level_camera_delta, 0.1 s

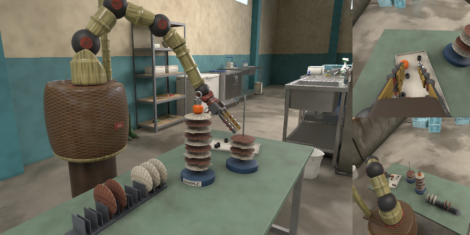R 310 388 1326, 60 71 -37, -51 -1 -86, 41. Base. Camera 490, 0 24 97, 100 2 0

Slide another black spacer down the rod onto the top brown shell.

R504506514501494500490 B500500500
